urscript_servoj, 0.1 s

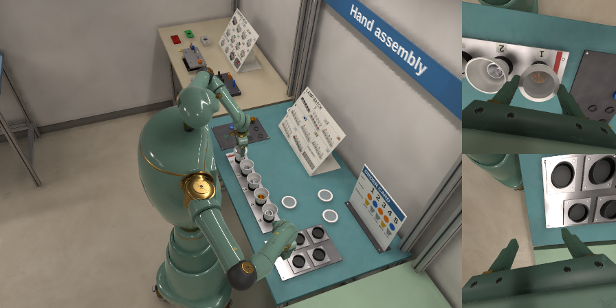R joints 82 77 -104 122 -130 84 -84, 330 -357 154, -1 0 -100, 96 30 -1, 85. L joints 73 71 -108 124 84 -77 86, 305 322 99, 1 0 -100, -7 100 0, 73. Torso joints 460. Base. Camera -2 -1026 1547, 13 67 -73, 99 -17 2
servoj([1.4238, 1.3431, -1.8152, 2.1307, -2.2647, 1.4702, -1.4578]) # right
rq_move(58) # right
servoj([1.2811, 1.2445, -1.8795, 2.1656, 1.4611, -1.3363, 1.4972]) # left
rq_move(85) # left
set_torso([0.460])
set_base([0.000, 0.000, 0.0000])

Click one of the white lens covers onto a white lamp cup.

servoj([1.2802, 1.2439, -1.8794, 2.1630, 1.4610, -1.3339, 1.4954]) # left
rq_move(55) # left
